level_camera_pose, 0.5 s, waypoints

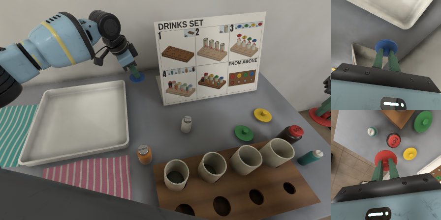R 446 342 256, 0 100 -1, -88 1 48, 16. L -118 399 502, 28 95 13, -39 -1 92, 17. Base. Head 12 52. Camera 488, 0 79 62, 100 0 0
R611586314500600499412501548016 L470600375528595513461499592017 B500500500 E500500

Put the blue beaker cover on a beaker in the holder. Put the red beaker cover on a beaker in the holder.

R565584298500600499401501515014 L459593357528595515458498591014
